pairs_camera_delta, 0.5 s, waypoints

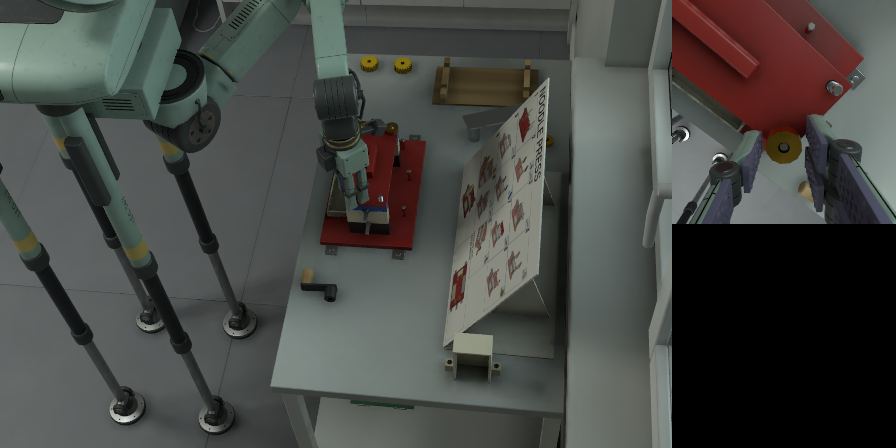R 26 -62 1826, 11 59 80, 52 65 -55, 33. Base. Camera 1560, -11 -59 -80

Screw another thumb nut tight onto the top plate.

position x=+0 y=+1 z=+0 rotation rx=-5.6 ry=-33.0 rz=-44.5 grip=-18 | base forward=+0 left=+0 turn_left=+0.0
